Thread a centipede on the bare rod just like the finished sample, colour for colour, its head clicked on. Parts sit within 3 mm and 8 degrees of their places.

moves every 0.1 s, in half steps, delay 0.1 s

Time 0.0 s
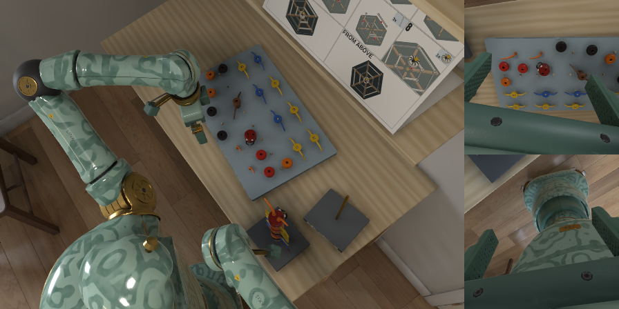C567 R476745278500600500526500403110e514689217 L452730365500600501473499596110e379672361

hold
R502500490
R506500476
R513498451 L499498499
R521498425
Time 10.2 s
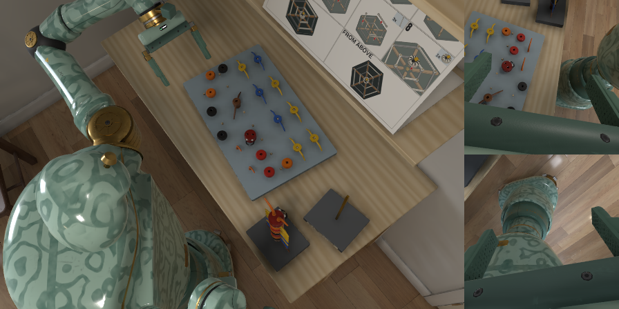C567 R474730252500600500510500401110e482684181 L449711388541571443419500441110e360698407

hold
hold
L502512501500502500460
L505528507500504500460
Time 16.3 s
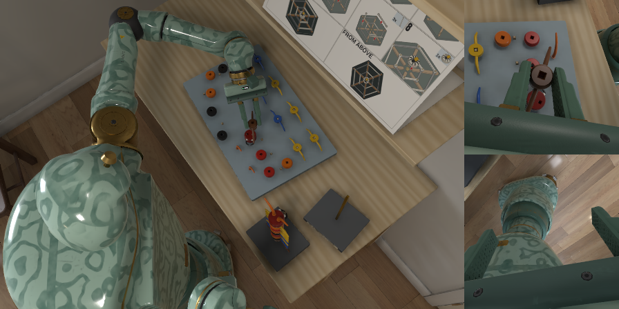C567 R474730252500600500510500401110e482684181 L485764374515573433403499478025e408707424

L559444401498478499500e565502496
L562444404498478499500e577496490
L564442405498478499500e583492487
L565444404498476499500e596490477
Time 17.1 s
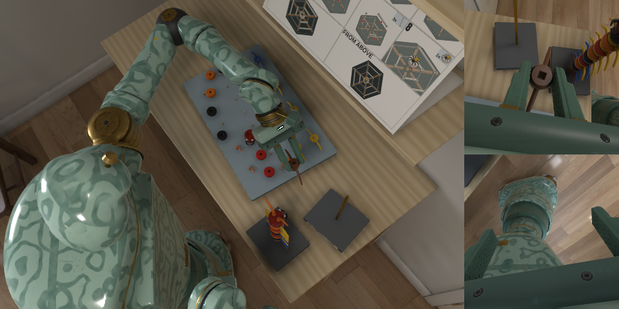C567 R474729252500600500510500401110e482684181 L513740333537572441416500446025e442705417

L596454426498466499500
L603462437498462499500
L605476454500464497500
L598490468500470497500
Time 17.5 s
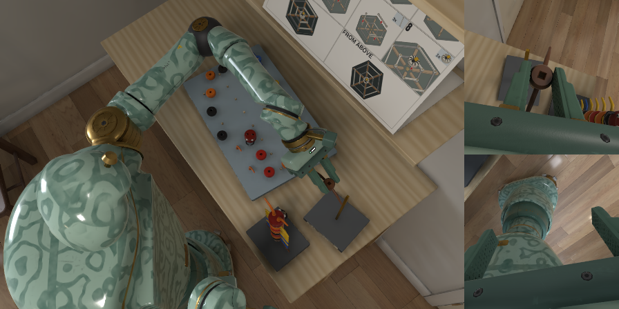C567 R474729252500600500510500401110e482684181 L533731317550571451431499428025e463699403

L569504481500482500500
L539514490
L515514497
L506506499
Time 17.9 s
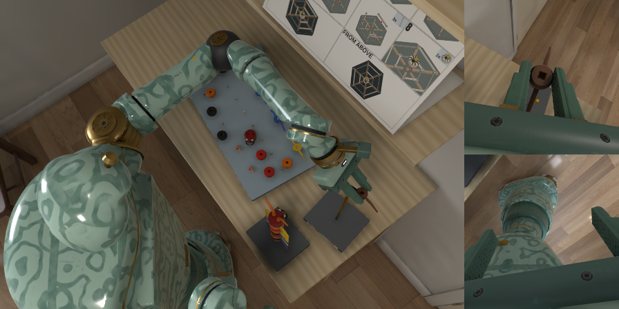C567 R474730252500600500510500401110e482684181 L548731312556571458441500419025e472698392

hold
hold
L485500506500498497500
L471502510e484494520
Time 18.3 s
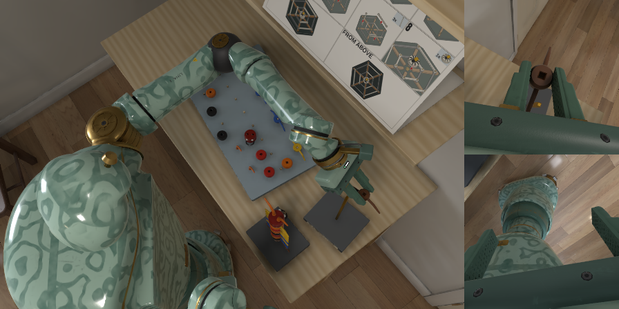C567 R474730252500600500510500401110e482684181 L549732312557571459441500419025e472699391

L467504512500498500500
L471506510500498500500
L482512506
L493514502
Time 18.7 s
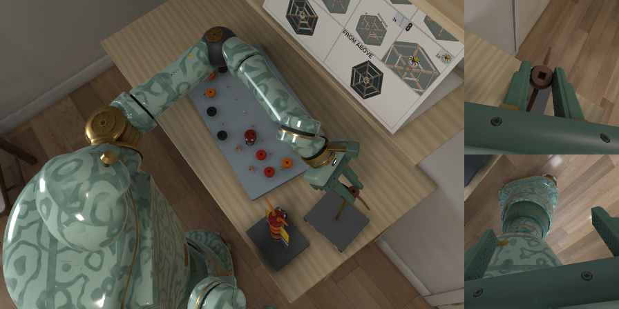C567 R474730252500600500510500401110e482684181 L543733314559570460443500418025e469698396

L498514499
L500518500
L500530500
L502548501
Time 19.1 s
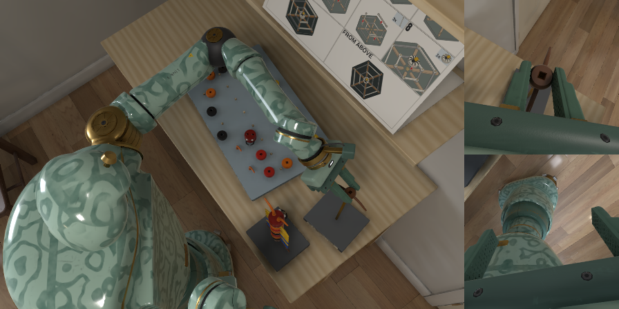C567 R474729252500600500510500401110e482684181 L542736315559570459443500418025e468700397

L503564500
L502582501
L503592500
L504594501500498500500
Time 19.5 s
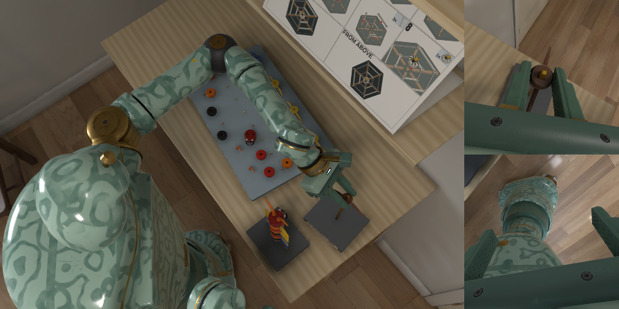C567 R474729252500600500510500401110e482684181 L542749315558570460443500418025e469707397

L503594503e501548493
L504596501e500548490
L506596502
L506592502
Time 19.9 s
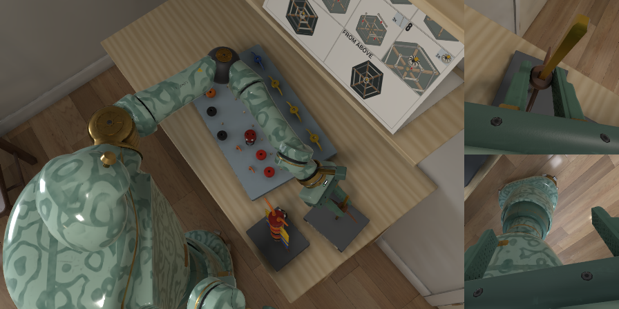C567 R474729252500600500510500401110e482684181 L542769314559571460443501418025e469718395

L506580502
L504564501
L503544503
L503526503500500500513
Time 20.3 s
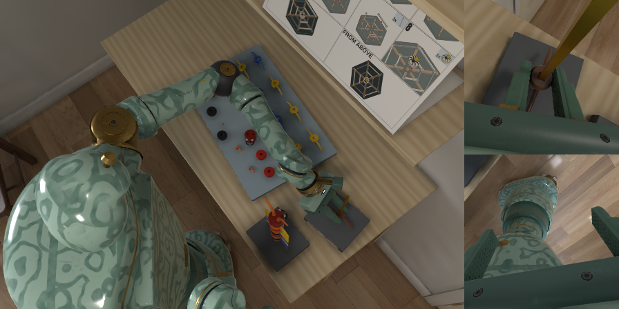C567 R474729252500600500510500401110e482684181 L542786314558571460443500418025e468728392

L502512501
hold
hold
hold
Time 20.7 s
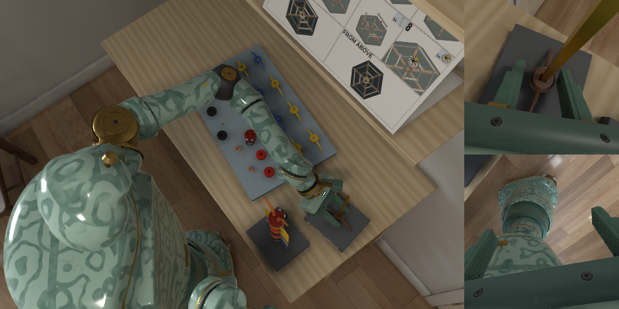C567 R474730252500600500510500401110e482684181 L542790315558571460443500418038e467730392

hold
hold
L489492507
L479482519
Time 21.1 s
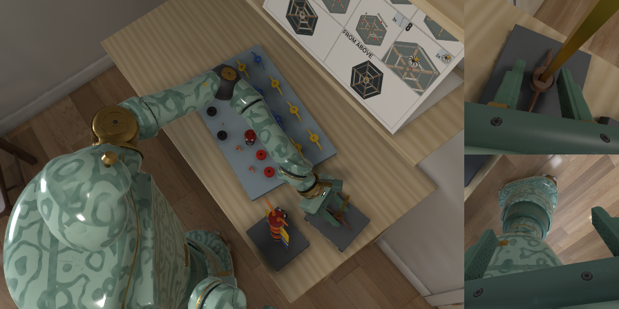C567 R474730252500600500510500401110e482684181 L542790315558571460443500418038e467730392

L470472543e472474544
L466466568500502500500e458464558
L470468591498510499500e443454570
L474478608497520497497e437446568
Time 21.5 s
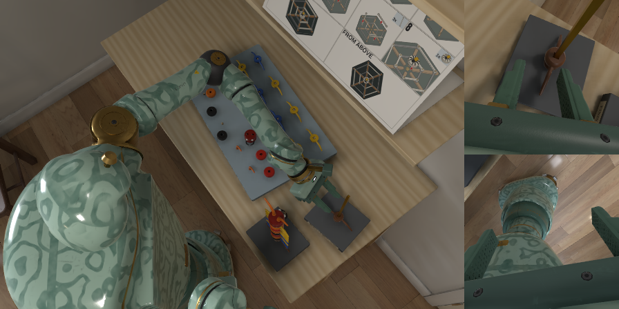C567 R474729252500600500510500401110e482684181 L536784325558570459442501419038e461726400

L470486617497520497500
L460488617497514497500
L449490613500510500500
L445492612502508501500
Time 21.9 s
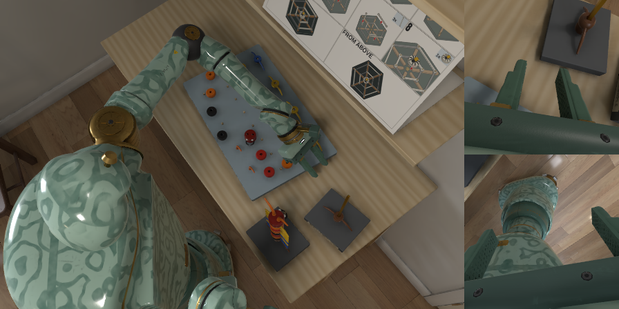C567 R474730252500600500510500401110e482684181 L528781350554569451433500426035e446716414

L441494611502510501500
L439496610502512501500
L437496609502514501500
L437496606500516500500
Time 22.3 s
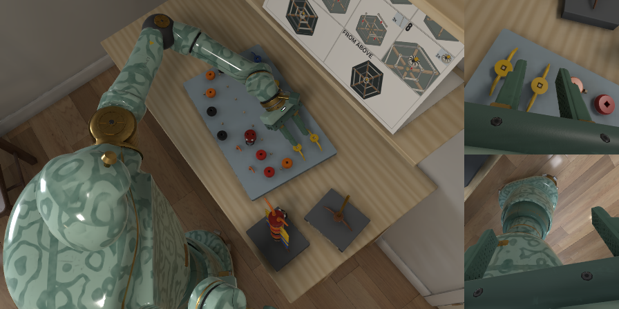C567 R474730252500600500510500401110e482684181 L516780374549570449427500431035e427713422

L439498597500518500500
L445504584500518500500
L463514555500512500500
L481520526
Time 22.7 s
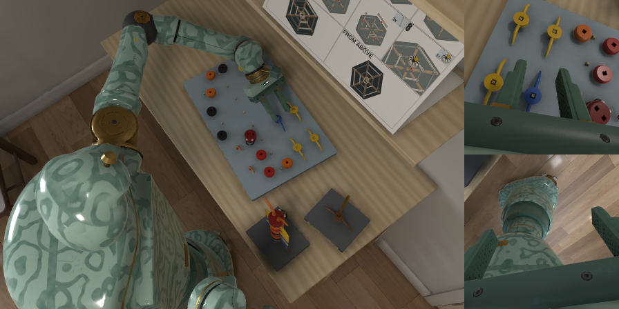C567 R474729252500600500510500401110e482684181 L503780393543570443420500440035e415711424

L494514508
hold
L500500500
hold
L500502500
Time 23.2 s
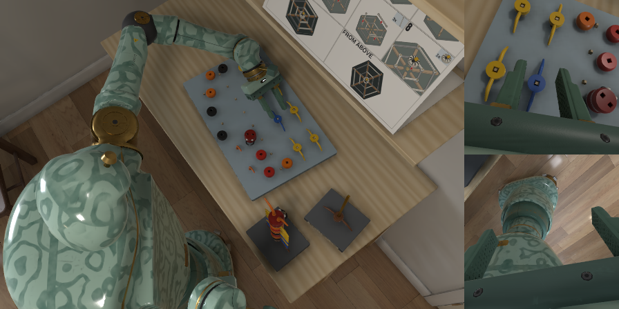C567 R474729252500600500510500401110e482684181 L502783395542570443419500441035e414711424

L498510499
L500522497502500501500
L501536498
L500544500
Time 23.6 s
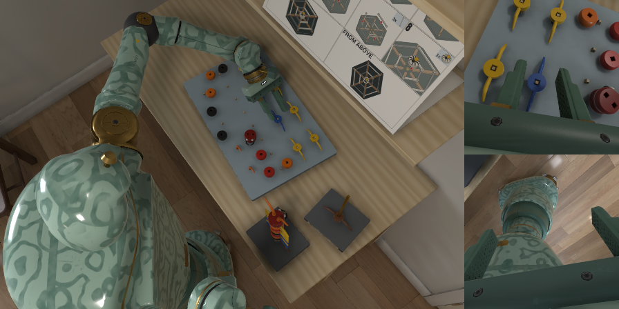C567 R474729252500600500510500401110e482684181 L502786394541571443419500441035e415712424

L500538500
L500526500
L498512499
hold
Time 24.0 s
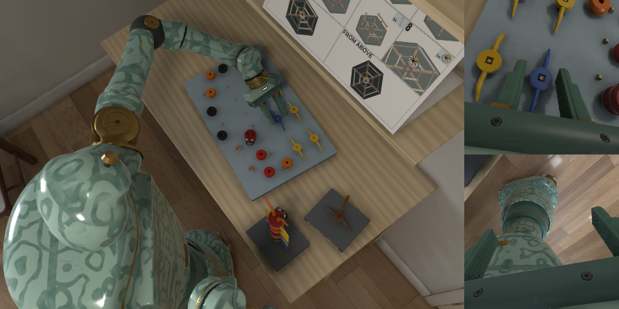C567 R474729252500600500510500401110e482684181 L502793394541571443419500441035e418715423

hold
L500498500500500500483
hold
L500500500
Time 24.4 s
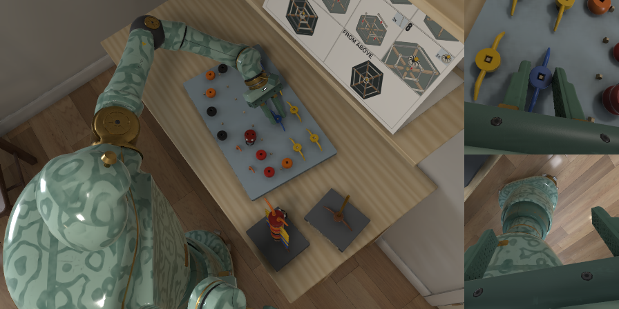C567 R474729252500600500510500401110e482684181 L502793394541571443419500441024e418715423

hold
hold
hold
L500484500500500500490
L500468497
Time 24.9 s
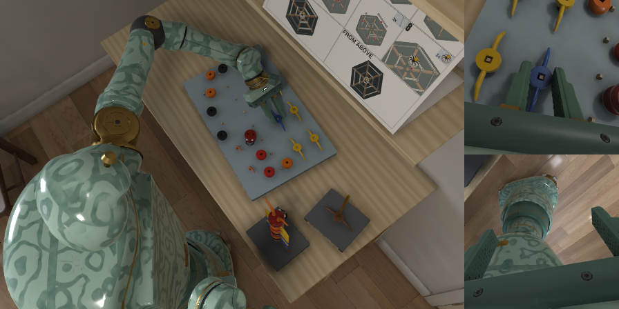C567 R474730252500600500510500401110e482684181 L502793394541571443419500441025e418715423

L504444480
L508430455
L516430426500496500500
L524438401500494500500
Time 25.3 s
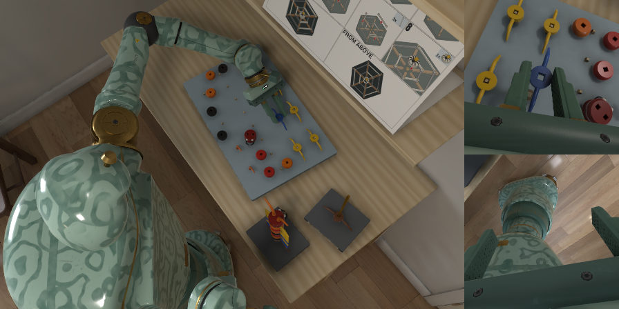C567 R474729252500600500510500401110e482684181 L504781388542571444420500441024e415712424

L530438393498492499500e527488499
L532432397497490500500
L534426404497488500500
L536422408499486502500
